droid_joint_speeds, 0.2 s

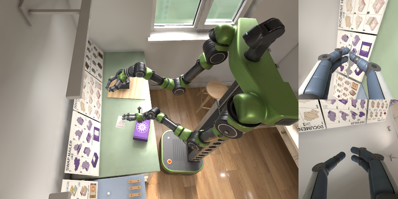R joints -5 16 113 -5 -64 -87, 708 -98 464, 69 64 -33, -59 77 25, 13, tips 0 -16 145, 12 15 146, -12 14 146. L joints -36 2 87 -30 -54 51, 613 -9 209, 99 4 -10, -10 -7 -99, 0, tips 0 7 144, 12 -5 146, -12 -5 146. Torso joints 777. Base. Camera 488 546 1387, -4 -53 -85, -100 -2 6

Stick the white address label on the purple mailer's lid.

[0.08, -0.07, -0.20, 0.58, -0.17, 1.21, 0.90, 0.000, 0.000, 0.000, 0.000, 0.000, 0.000, 0.000, 0.000, 0.000, 0.26, -0.31, 0.40, 0.83, 0.17, -1.10, 1.00, 0.000, 0.000, 0.000, 0.000, 0.000, 0.000, 0.000, 0.000, 0.000, 0.000, 0.000, 0.000, 0.00]
